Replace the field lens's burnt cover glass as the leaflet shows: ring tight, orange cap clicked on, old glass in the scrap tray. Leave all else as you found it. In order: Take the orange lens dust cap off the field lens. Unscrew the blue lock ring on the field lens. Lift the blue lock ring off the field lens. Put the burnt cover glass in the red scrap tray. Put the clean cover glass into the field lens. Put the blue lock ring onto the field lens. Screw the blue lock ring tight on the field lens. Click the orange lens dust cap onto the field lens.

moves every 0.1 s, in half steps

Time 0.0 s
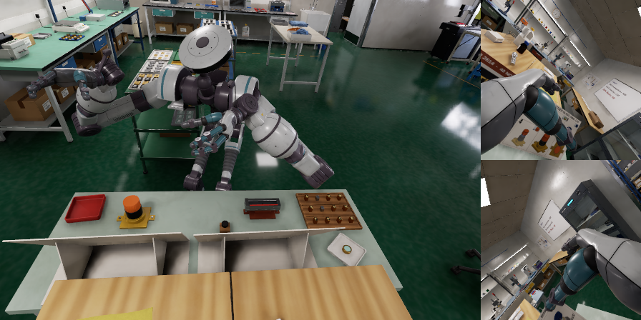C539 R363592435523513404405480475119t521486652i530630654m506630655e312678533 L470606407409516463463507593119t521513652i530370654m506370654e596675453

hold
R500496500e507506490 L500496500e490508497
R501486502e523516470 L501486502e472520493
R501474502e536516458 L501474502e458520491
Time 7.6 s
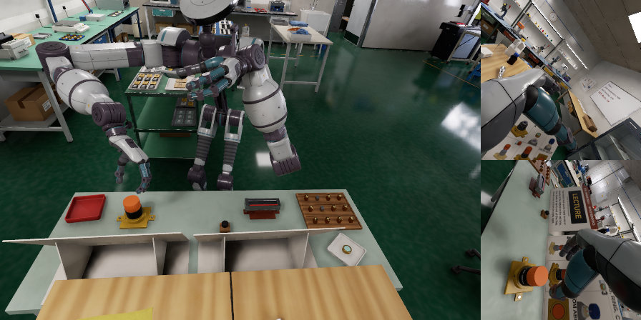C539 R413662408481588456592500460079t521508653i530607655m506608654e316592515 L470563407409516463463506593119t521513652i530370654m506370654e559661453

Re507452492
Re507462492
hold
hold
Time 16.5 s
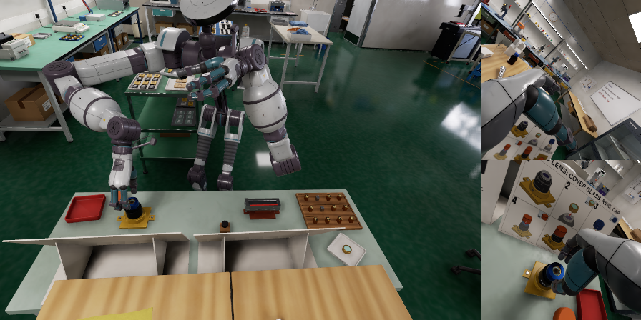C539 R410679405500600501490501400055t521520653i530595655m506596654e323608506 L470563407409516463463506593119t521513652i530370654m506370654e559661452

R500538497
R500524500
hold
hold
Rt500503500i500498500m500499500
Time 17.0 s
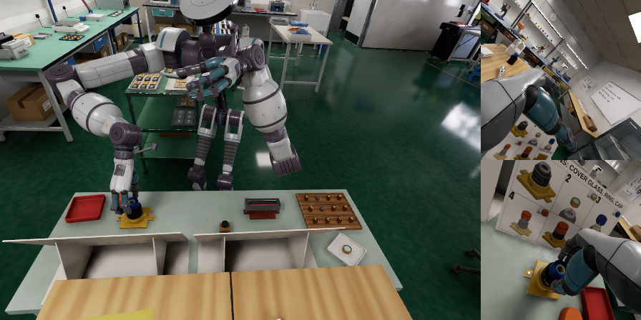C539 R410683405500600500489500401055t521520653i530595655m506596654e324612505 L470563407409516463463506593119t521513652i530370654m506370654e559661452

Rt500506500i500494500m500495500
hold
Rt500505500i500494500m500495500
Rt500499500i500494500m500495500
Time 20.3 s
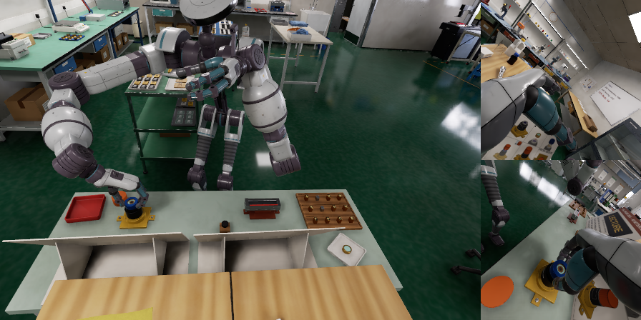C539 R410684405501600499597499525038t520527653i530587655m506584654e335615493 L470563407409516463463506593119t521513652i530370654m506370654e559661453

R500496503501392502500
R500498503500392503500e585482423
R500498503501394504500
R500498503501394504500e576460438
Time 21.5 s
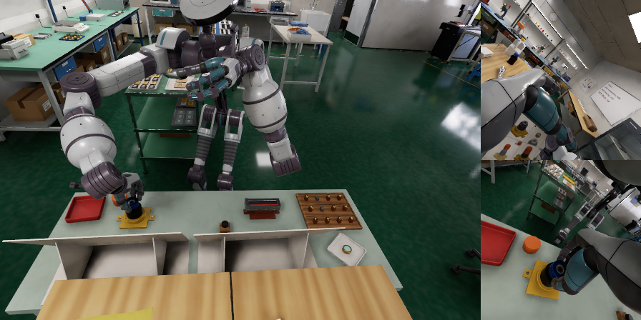C539 R411683405501600500511500599040t522525653i531587655m506584654e359606471 L470563407409516463463506593119t521513652i530370654m506370654e559661452

hold
Rt500500499i500501500m500501500
Ri500501500m500501500
Rt501498500i500503500m500503500
Rm500503500
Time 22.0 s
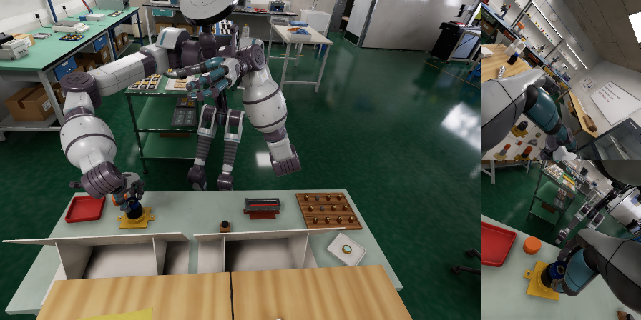C539 R410683405500600500512500599046t522522653i531590655m506587655e359606471 L470563407409516463463506593119t521513652i530370654m506370654e559661452

R500500500500516500500t501497500i500503500m500504500
R500500500500560500500t500498500i500503500m500506500e468506521
R500500500501596502500t499500500i499502500
R497498500500612500500e424512555
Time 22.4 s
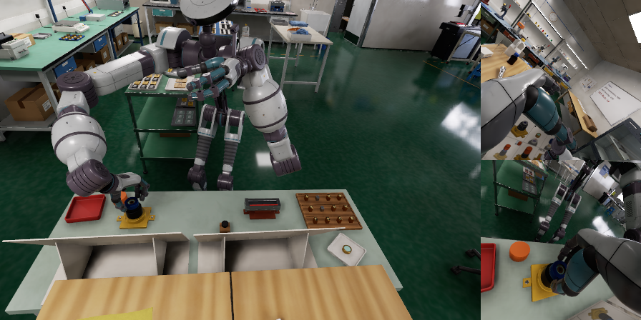C539 R411683405498600500556501583052t522521653i530593655m506593655e353607475 L470563407409516463464506593119t521513652i530370654m506370654e559661453

R498500501499614498500t500502500
R498498501499616498500m500501500e406502581
R498498501500612497500t500501500
R500496500499606496500e418488584
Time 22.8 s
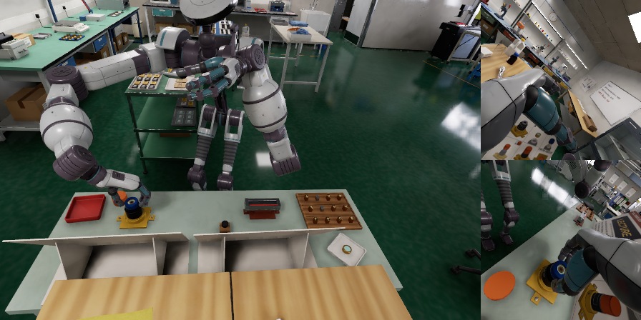C539 R410683405498600501599502515051t522522653i530593655m506594655e336608490 L470563407408516463464506593119t521513652i530370654m506370654e559661453

R500498500498600497500
R500498500498588497500e444470565
R501500502498576497500
R500500500499572498500e473448533
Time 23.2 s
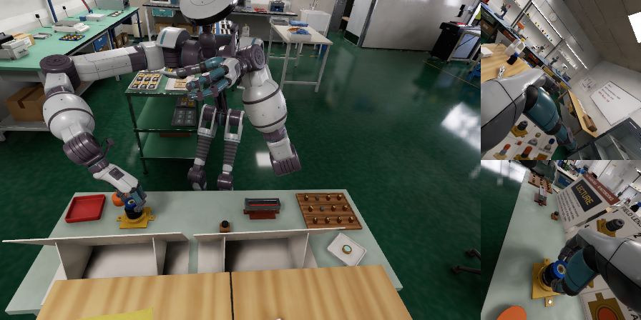C539 R410683405499600502589501455051t522522653i530593655m506594655e325601502 L470563407408516463464506593119t521513652i530370654m506370654e559661453

R503500500497566500500e484436519
R500500500497558500500
R501502502497552500500
R501500502499550498500e489502516
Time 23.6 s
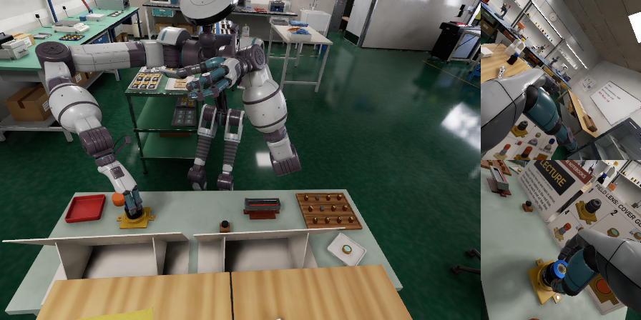C539 R410683405500600501563501422051t522522653i530593655m506594655e322591505 L470563407408516463464506593119t521513652i530370654m506370654e559661453

R501500502498554501500e488540517
R498502501498560501500e489572518
R497500500498566501500e495586514
R496498498498570501500e505588504
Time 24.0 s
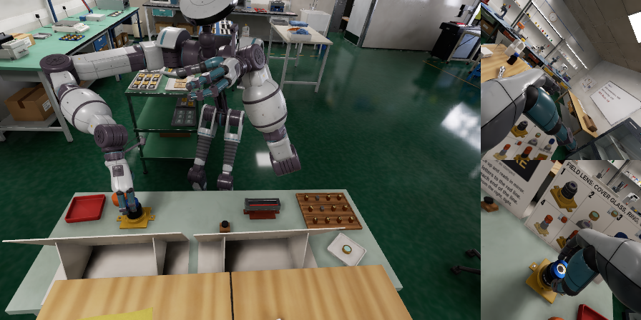C539 R410683405501600501523501403051t521522653i530593655m506594655e320603509 L470563407409516463464506593119t521513652i530370654m506370654e559661453

R499502498498578504500
R499500498498586504500
R502498499500596503500
R501502502500606503500e564530426
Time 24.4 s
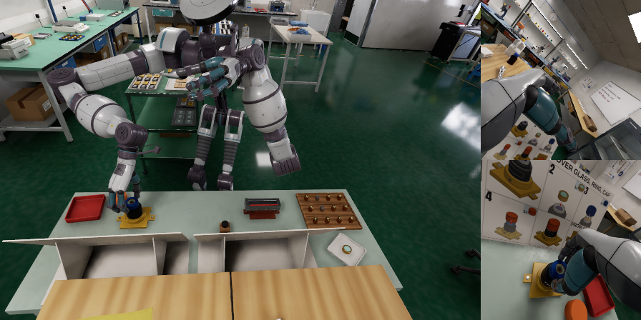C539 R410683405502600500459501409051t521522653i530593655m506594655e326614503 L470563407409516463463506593119t521513652i530370654m506370654e559661452

R501502502501612504500t500503500i500496500m500496500
R502498499502614506500t500505500i500494500m500495500
R503500500504588505500t500500501i500494500m500495500e576532435
R503500500502544506500t501499500i500494500m500495500
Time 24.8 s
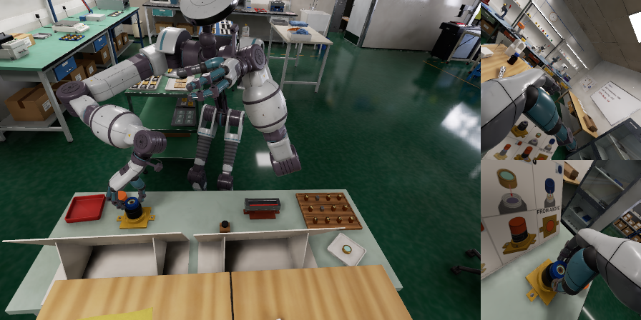C539 R410683405502600499410501457046t521522654i530587655m506589655e341622488 L470563406409516463463506593119t521513652i530370654m506370654e559661453

Ri500499500m500495500
Rm500495500
R500500500501474502500m500495500
R502502499500430500500m500495500e449474541
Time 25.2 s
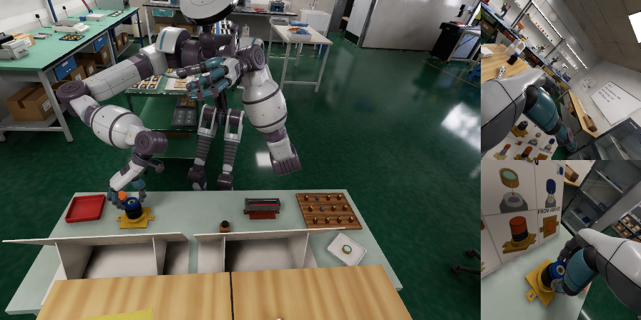C539 R410683405500600499412500452044t522522653i530588655m506584655e342621487 L470563407409516463463506593119t521513652i530370654m506370654e559661453

R500500500500398500500t500505500i500495499m500499499e424460565
R500498503500388497500t500515498i500490498m500496498
R501498502499390496500t501523496i500485496m501494497e428468580
R501496502499396496500t501523495i500483496m501492497
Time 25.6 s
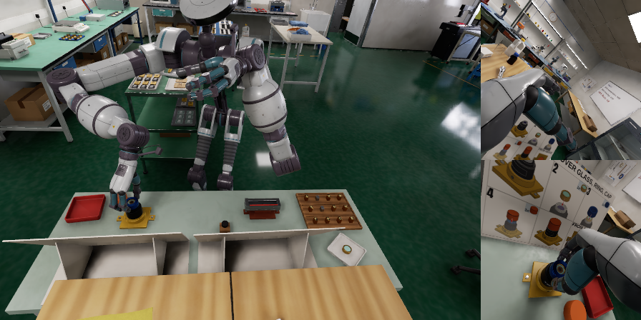C539 R410683405499600501478500402039t522525653i530587655m506583654e327614501 L470563407409516463464506593119t521513652i530370654m506370654e559661453

R501496502499404496500t501523495i499481495m501491497e453470558
R502498503499416496500e467468540
R502496503499426496500e480460523
R502496503499430496500
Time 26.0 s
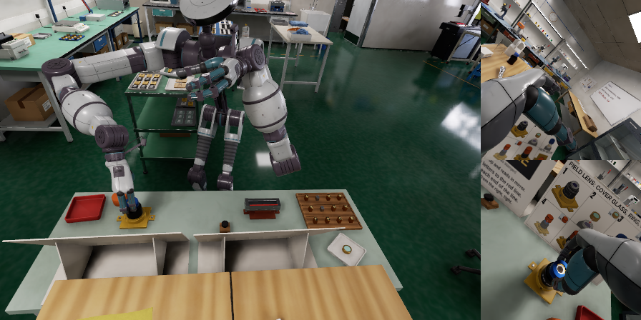C539 R410683405499600500536501407039t521526653i530587655m506583654e321607509 L470563406409516463463506593119t521513652i530370654m506370654e559661453

R502496503501434494500e495474504
R501496504502438496500
R501496504500440497500
R501496504500440497500e509508488
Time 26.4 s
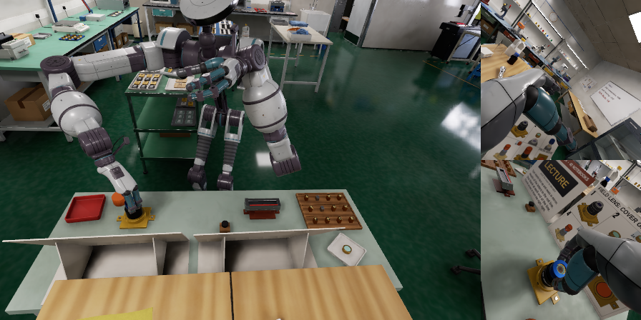C539 R410684405499600500573500432039t521526653i530587655m506583654e321604508 L470564406409516463463506593119t521513652i530370654m506370654e559661453

R501496504500438497500e514506479
R502494506500434497500
R501494504502434499500
R501494504502428499500t504522495m500490497e534526459
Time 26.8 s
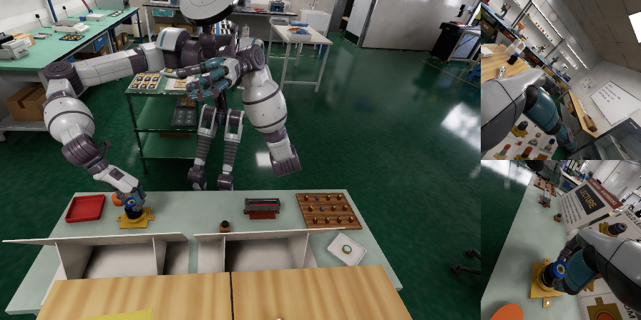C539 R410684405500600500594500467039t520526653i530587655m506583655e325608503 L470564406409516463463506593119t521513652i530370654m506370654e559661453

R499494506500414500500
R498494504500404500500e561514431
R498494504502394499500
R498494504503388500500e588496414
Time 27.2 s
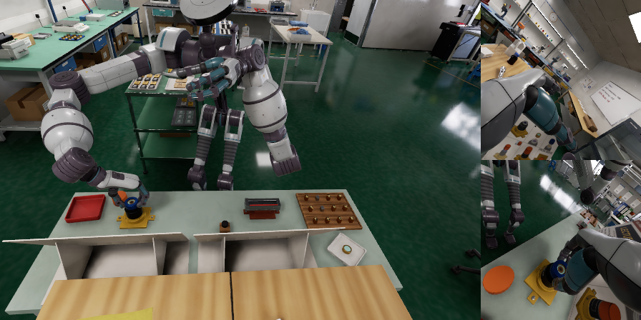C539 R410684405501600499594500534039t520526653i530587655m505583655e336612490 L470563406409516463463506593119t521513652i530370654m506370654e559661453

R498496501501386502500
R498496501500388503500t504516497i500487497m501493497e587482426
R497496502500388503500t501504499i500496499m500498499
R498496501501398504500t499500500i500501500m500501500e569464448
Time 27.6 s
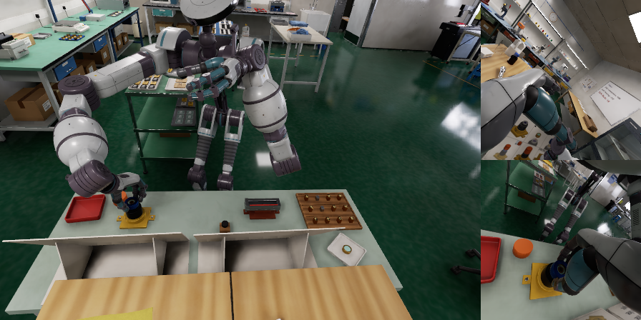C539 R410683406502600499529500596040t520524653i530587655m505583655e354610475 L470563407409516463463506593119t521513652i530370654m506370654e559661453

R498496501501438504500t499500500
R497496500501488504500t499500500i500501500m500501500e513474488
R498500501501548502500t500499500m500501500e480490510
R500500500501592502500t501497500i500503500m500503500
